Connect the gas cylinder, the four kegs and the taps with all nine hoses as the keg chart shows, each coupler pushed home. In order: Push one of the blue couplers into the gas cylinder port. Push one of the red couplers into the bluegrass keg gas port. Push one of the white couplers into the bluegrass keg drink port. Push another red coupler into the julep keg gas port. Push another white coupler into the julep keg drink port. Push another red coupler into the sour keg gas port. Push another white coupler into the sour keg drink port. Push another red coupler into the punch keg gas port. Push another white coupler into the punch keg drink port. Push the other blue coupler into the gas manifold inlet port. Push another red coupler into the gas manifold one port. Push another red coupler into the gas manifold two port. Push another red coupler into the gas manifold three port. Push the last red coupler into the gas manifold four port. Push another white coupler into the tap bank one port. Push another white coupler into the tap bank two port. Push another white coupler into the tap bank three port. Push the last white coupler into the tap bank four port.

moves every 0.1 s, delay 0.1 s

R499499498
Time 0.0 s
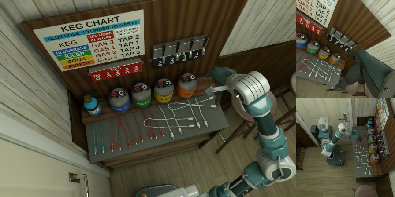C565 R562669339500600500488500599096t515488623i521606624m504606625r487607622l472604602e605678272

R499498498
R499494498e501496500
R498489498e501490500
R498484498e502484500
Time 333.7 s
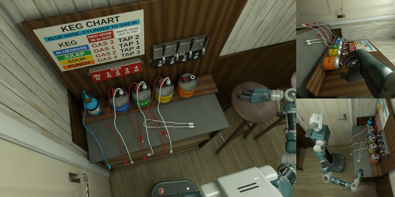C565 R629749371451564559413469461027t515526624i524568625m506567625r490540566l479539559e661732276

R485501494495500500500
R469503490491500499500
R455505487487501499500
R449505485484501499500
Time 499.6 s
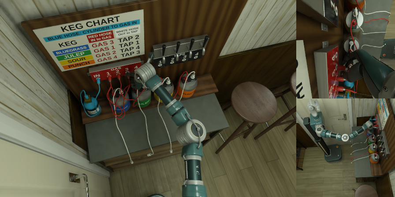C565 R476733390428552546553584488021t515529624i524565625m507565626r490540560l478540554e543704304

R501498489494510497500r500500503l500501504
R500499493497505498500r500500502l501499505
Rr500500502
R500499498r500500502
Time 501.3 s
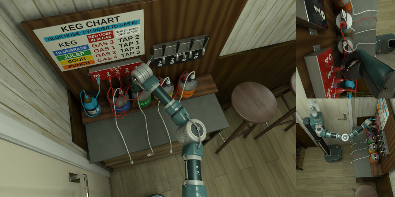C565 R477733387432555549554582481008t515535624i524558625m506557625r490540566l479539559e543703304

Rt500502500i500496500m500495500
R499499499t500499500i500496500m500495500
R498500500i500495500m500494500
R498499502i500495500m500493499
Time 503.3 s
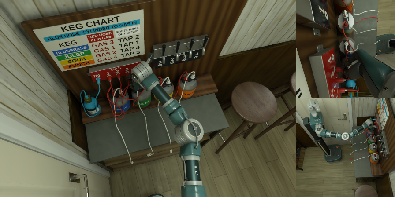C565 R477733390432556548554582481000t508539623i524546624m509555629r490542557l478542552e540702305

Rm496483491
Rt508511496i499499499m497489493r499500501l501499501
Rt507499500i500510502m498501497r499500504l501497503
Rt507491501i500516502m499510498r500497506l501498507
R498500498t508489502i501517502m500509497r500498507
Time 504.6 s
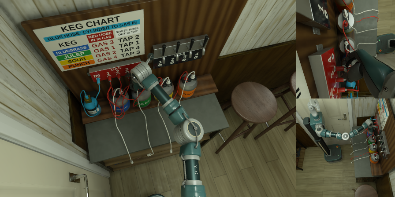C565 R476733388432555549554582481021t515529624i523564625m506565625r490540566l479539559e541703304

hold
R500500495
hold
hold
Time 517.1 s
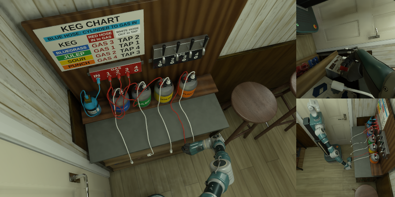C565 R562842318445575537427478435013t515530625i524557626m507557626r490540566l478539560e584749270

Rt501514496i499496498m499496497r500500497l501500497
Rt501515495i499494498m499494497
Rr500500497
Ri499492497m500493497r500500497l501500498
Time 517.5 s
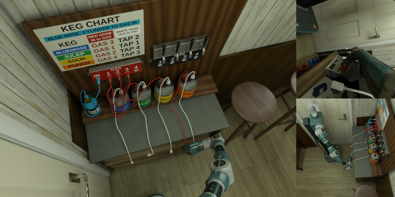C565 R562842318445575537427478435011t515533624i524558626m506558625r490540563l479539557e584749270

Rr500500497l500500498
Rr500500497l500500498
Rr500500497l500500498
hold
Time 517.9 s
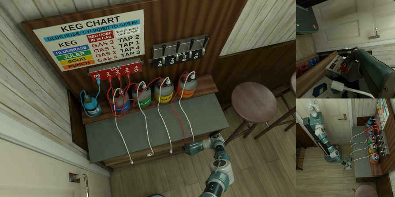C565 R562842318445575537427478435010t515532624i524557625m506557625r491540560l479539554e584749270

R499498498i498493498m500494498r500501498l500501498
R499497497
hold
R499498498t502513496m499494497r499501499l500501499
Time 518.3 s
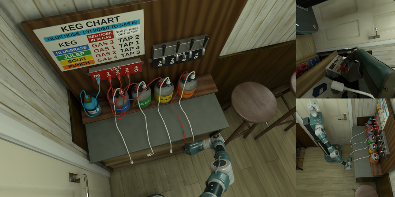C565 R562841318445575537427478435011t515532624i524558626m507557626r491541558l479540552e585748270

hold
hold
R499488498t502518494i498490496m499492496r500501499l500501499
R500475497t502519494
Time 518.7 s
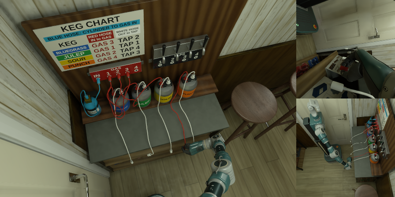C565 R562841318445575537427478435010t516532624i524558626m506557625r490541557l478541552e587747270

R501461496r500501499
R500454495r500501499
R499449496501500500500
R497448496502500500500
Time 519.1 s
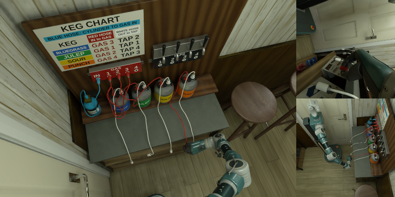C565 R562823317445575537427479435010t515533624i523558626m506557625r490542556l478542551e602728266

R493448496506499499500
R489449495510499497500
R485450495513499496500
R483451495515499496500
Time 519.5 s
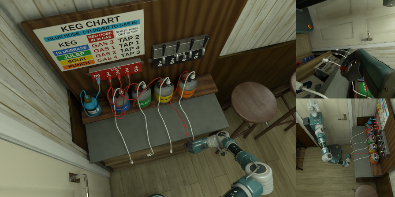C565 R558802316448572546426490433010t515533624i523558626m506557625r490543556l478542551e612710258

R481452496516498496500
R480453496517498495500
R480455496518498494500
R480456496519499494500e508476476
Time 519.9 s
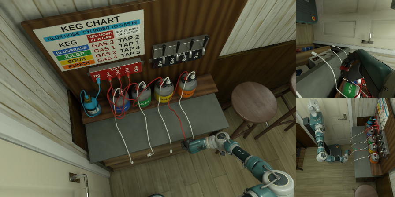C565 R551783316452563561428512432010t515533624i523558626m506557625r490543556l478542551e617695249

R479457496519498495500
R479459496518498495500
R480462498518498495500
R479463500519497495500
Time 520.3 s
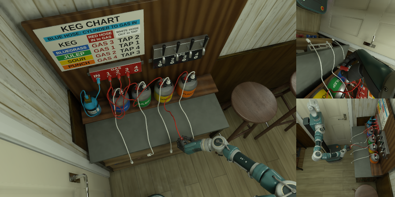C565 R544768315455551574431533435010t515533624i523558626m506557625r490543556l478542551e619688240

R478464502519496495500
R478466504518495495500t501518494i498489496
R478468507518494496500
R478471509518493496500
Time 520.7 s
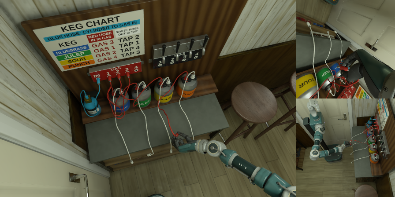C565 R534751318453531583439556444010t515533624i523558626m506557625r490543556l478542551e618683239

R477473512518492496500
R477476514517491496500
R477479516516490497500
R478481518516489497500
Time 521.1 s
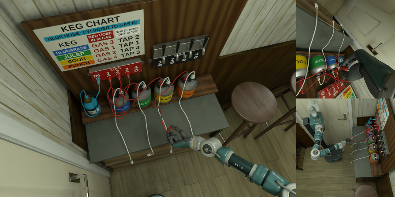C565 R525741324444514582449572453010t515533624i523558626m506557625r490543556l478542551e617685243

R478483520516488497500
R478486521515487497500
R479489522514487497500
R480491523514486497500
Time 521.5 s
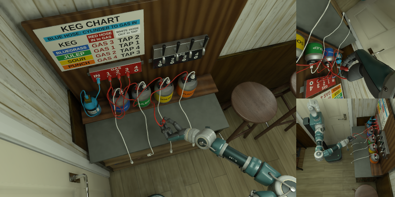C565 R518735331432502573460582460010t515533624i523558626m506557625r490543556l478542551e616696252

R480492524514486497500
R480494526513486497500
R479494527513486497500
R479495528513486497500
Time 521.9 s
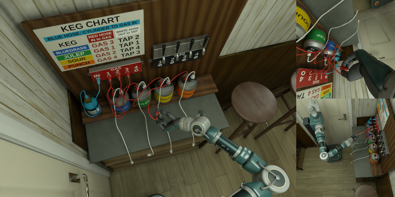C565 R510732342419493558471590469010t515533624i523558626m506557625r490543556l478542551e609710263

R479495531513486497500
R478495533512486497500
R477496537512486497500
R476498541512487497500e455516537
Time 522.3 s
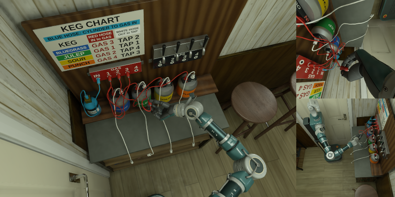C565 R500730357407489535481597482010t515533624i523558626m506557625r490543556l478542551e595721277

R478502544509491498500
R482505546505495499500
R485507546
R487507545
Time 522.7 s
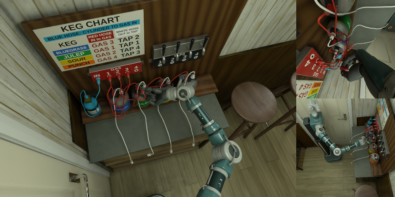C565 R493732374404488525484598488010t515533624i523558626m506557625r490543556l478542551e576724291

R489505538
R491502530
R495500516
hold
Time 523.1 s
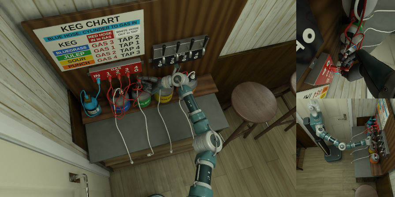C565 R488734389404488525484598488010t515533624i523558626m506557625r490543556l478542551e560720299

hold
hold
hold
Rt501518494m500493497
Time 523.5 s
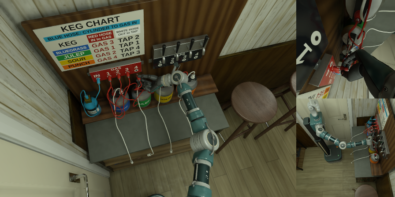C565 R489734389404488525484598488010t515533624i523558626m506557625r490543556l478542551e560720299

hold
R499500498
hold
hold
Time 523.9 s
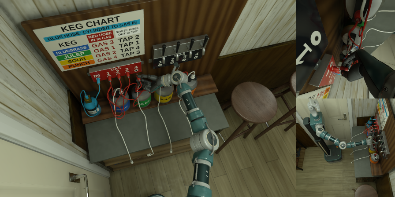C565 R489734389404488525485598488010t514533624i523557625m506557625r490543556l478542551e560721299

hold
R498499502501504499500
R496500506502507499500
R496501509501507500500
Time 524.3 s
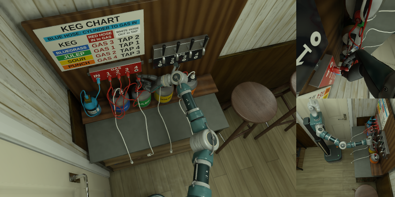C565 R488734391405488529485598489010t514533624i523557625m506557625r490543556l478542551e560721298

R496501508501505500500
R497499505
hold
R500499498500501500500
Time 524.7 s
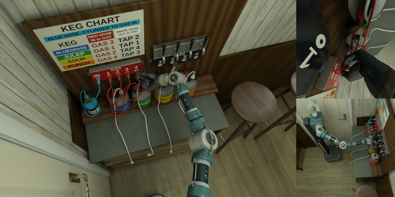C565 R487735394407488534484598492010t514533624i523557625m506557625r490543556l478542551e559721299

hold
R499499497500500500500
R499499498
R498498501
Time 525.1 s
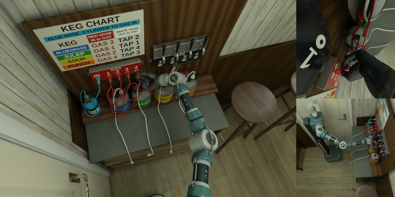C565 R488735394407488534484598491010t514533624i523557625m506557625r490543556l478542551e559721299

R498498504
R497498505499500500500
R497499505
hold
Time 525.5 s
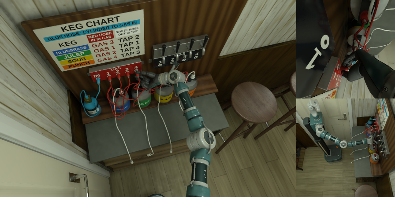C565 R487735396407488534484598490010t513533624i523557625m506557625r490543556l478542551e555719300

hold
R499499500t504518494i498489496
hold
hold
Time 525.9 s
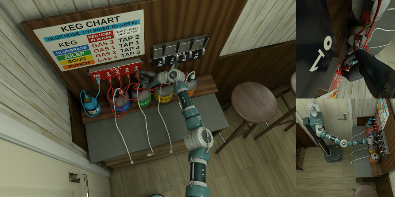C565 R487735397407488534484598490010t513533624i523557625m506557625r490543556l478542551e553718301

Rt504514496i499492497m500494498
Rt501505499i500497499m500498499
Rt500499500i500501500m500501500
Rt500499500i500501500m500501500
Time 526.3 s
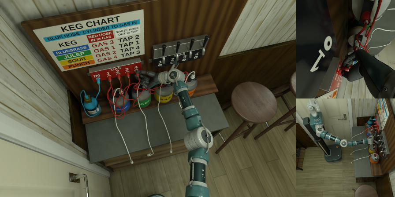C565 R487735397407488534484598490011t512532624i523558626m506558626r490543556l478542551e553718301

Rt500498500i500502500m500502500
Rt501498500i500502500m500502500
Rt501496500i500504500m500504500
Rt500498500m500504500
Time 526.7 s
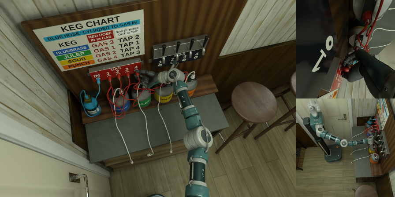C565 R487734398407488534484598490017t513529624i523561626m506561626r490543556l478542551e553718301

Rt501500500i500504500m500506499r500500503l501498502
Rr500499503l500499503
Rt502501500i501502500m500505500r500498507l501498506
Rr500499504l500499504
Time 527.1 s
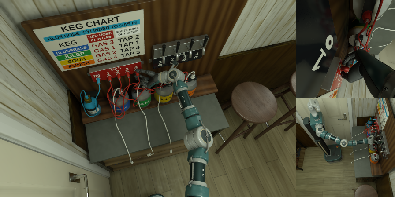C565 R487734397407488534484598490021t514529624i523565626m506565625r490541559l478541554e553718301

R500500496499500499500r500499503
R501499493495502498500m501502500r500500502l500500502
R502498489491503496500
R504498486489504496500r500500502
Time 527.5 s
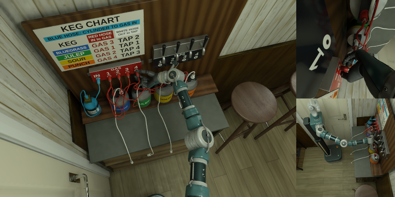C565 R487734396407493537486598484022t515529624i524565626m506566625r490541563l478540558e556718300

R503497485488504495500m500501501r500500502l500500501
R503497485488504495500m500499501
R501496486489503496500m500498500r500500502l500500501
R501498491492502497500m500498500
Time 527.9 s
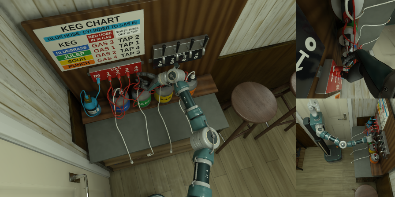C565 R489734391410505543491594469022t515529624i524565626m507566626r490541565l478540559e560716300

R500498495
Rl501499501
R499499498
Rt500502500i500496500m500497500
Rt500504500i500494500m500494500
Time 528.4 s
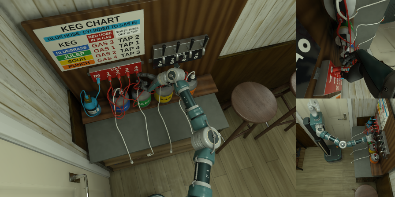C565 R489734390410508543492593465021t515529624i524565626m507565626r490540566l479539560e560715300

Ri500494500
Rt500504501i500494500m500494500
Rt500503501i500494500m500494500
Rt500504500i500494500m500494500
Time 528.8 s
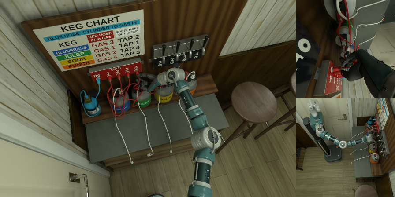C565 R489734390410508543492593465010t515533625i524558626m507558626r490540566l479539560e560715300

Rt500506500i500494500m500494500
Rt500507499m500495499
Rt500501499i500498499m500494499
Rt501505499i499495499m499497499
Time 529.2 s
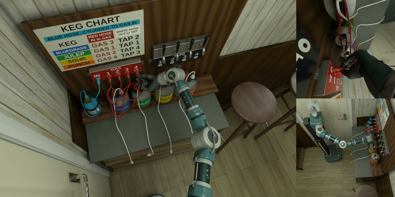C565 R489734390410508543492594465002t514536625i524553626m507552626r490540566l479539560e560715300

Rt501512496i498492497m499495497r500500498l500500499
Rt502520494i497490497m499493496r500500497l500500497
Rt503523492i496488496m499491495l501500497
Rr500500497
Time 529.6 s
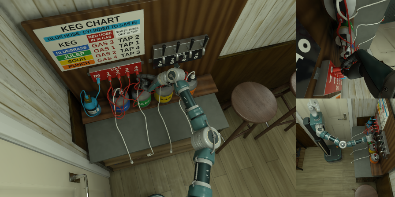C565 R489734390410508543492593465000t514537625i524552626m506550625r490540564l479539558e560715300

Rt503522492r500500497l501501497
hold
Rt503516494i499491496m500495497r500500497l500500498
Rt503511497i499493498m500497499r500500497l500500498
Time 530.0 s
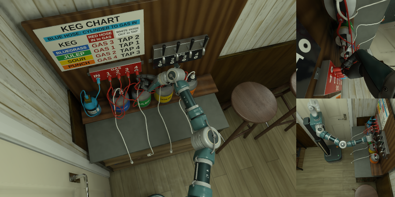C565 R489734390410508543492594466000t513538625i524552626m506550625r490540561l479540555e560715300

R499499498l500500498
R498499500r500501497l500501498
R497499502t502513496i498492497l500501498
R497499505t502514495m499495497
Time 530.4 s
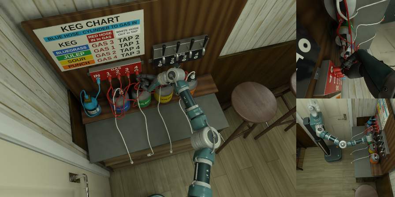C565 R489734390410508543492593465000t514537625i524552626m506551626r491541557l479540552e559715300

R497499507t503516495i498491497m499494497r499501499l500501499
R496498509t502511497i498493498m500496498r499502499
R495497510t503510497r499501501l500500501
R495497512501501501500r500500503l500499503
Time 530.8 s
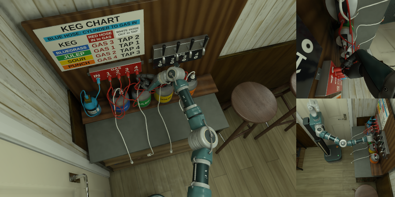C565 R489734392410509542492593465000t512538625i524551626m506550625r490542557l478541552e555713301

R494498511
R494497511r500499503
R494497512l501500501
R494498510l501500501
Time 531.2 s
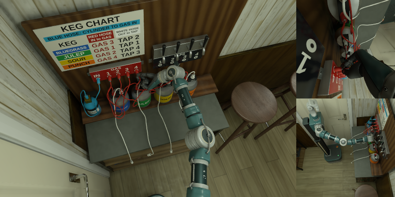C565 R489734393410509542492593464000t511538625i524552626m506550625r490541560l478540554e552712302

R495498506
R496499503
R496499500
R496499500
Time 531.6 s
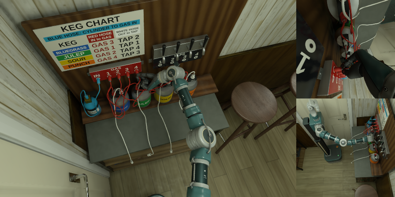C565 R489734392410508543492593465000t512537625i524551626m506550625r490541561l479540555e556714301

hold
R496498501
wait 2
R497499501
R497499500t504506498i499500500m500502500r500500502l500500502
Rt503496499i500509501m500511500l500499502
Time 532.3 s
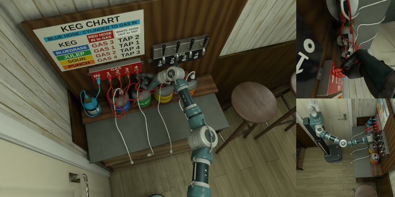C565 R488734392410508543492593465000t512537625i524551626m506550625r490541561l479540555e557714301

R498499499t503490499i501516500m500517500r500501503l500499504
R504498495t503489499i501516499m500516500r500500502
R514497489t502490500i500512498r500500502
R526494483t501495500i499505498m500503500
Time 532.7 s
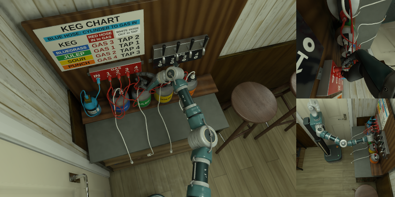C565 R490734391410508543492593466026t515526624i524566626m506567625r490541564l478539559e561715300

R533493477t500499501i499501500r500499501
R536492474t500501500r500499501
R535493473
R529493477
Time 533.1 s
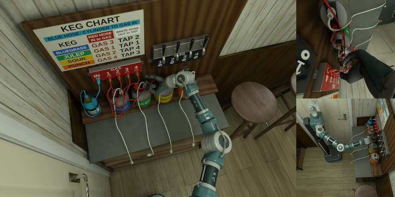C565 R503732383410508543491594466028t515525624i524568625m506568625r490540566l478539559e578716292

R522495482
R511497489
hold
hold
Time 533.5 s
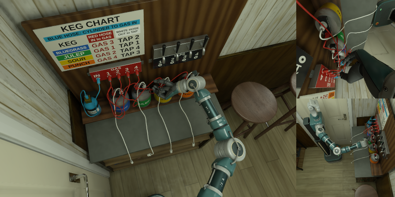C565 R511730377410507543491594466027t516526624i523567625m506568625r490540566l478539559e584716288

hold
hold
hold
R501499498
hold
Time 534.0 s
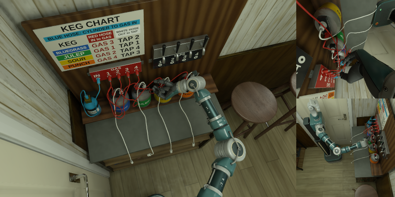C565 R510730377410507543491594466027t516526624i523567625m506568625r490540566l478539559e584716288

R501499499
hold
hold
hold
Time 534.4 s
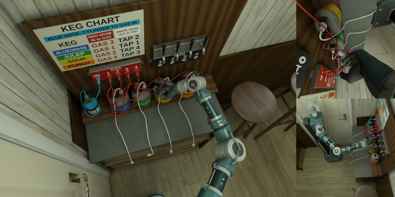C565 R511730377410508543491594466027t516526624i523567625m506568625r490540566l478539559e584716288

R499499498 B503498495
B512493482
B523486464
B534479447
B540474438
